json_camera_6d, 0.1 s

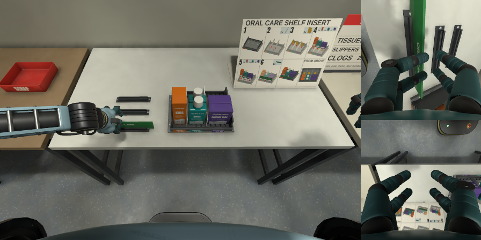R 437 -8 395, -1 54 84, -100 1 -1, 32, tips 18 -24 131, 19 24 131, -19 24 131, -19 -24 131. L -250 10 656, 0 8 100, 0 -100 8, 10, tips 19 31 131, 19 5 121, -19 4 122, -19 31 131. Base. Head 0 57. Camera 1482, 0 -54 -84
{"right": {"position": [0.437, -0.008, 0.395], "rotation": [0.011, 0.842, -0.540, -1.000, 0.006, -0.010], "gripper": 0.032, "thumb": [0.018, -0.024, 0.131], "index": [0.019, 0.024, 0.131], "middle": [-0.019, 0.024, 0.131], "ring": [-0.019, -0.024, 0.131]}, "left": {"position": [-0.250, 0.010, 0.656], "rotation": [-1.000, 0.005, -0.002, -0.005, -0.997, 0.076], "gripper": 0.010, "thumb": [0.019, 0.031, 0.131], "index": [0.019, 0.005, 0.121], "middle": [-0.019, 0.004, 0.122], "ring": [-0.019, 0.031, 0.131]}, "base": [0.000, 0.000, 0.000], "head": [0.000, 0.994]}

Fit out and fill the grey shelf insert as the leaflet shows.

{"right": {"position": [0.437, -0.008, 0.395], "rotation": [0.011, 0.842, -0.540, -1.000, 0.006, -0.009], "gripper": 0.032, "thumb": [0.018, -0.024, 0.131], "index": [0.019, 0.024, 0.131], "middle": [-0.019, 0.025, 0.131], "ring": [-0.019, -0.024, 0.131]}, "left": {"position": [-0.250, 0.018, 0.669], "rotation": [-1.000, 0.005, -0.001, -0.005, -0.997, 0.076], "gripper": 0.011, "thumb": [0.019, 0.031, 0.131], "index": [0.019, 0.005, 0.122], "middle": [-0.019, 0.005, 0.122], "ring": [-0.019, 0.031, 0.131]}, "base": [0.000, 0.000, 0.000], "head": [0.000, 0.994]}
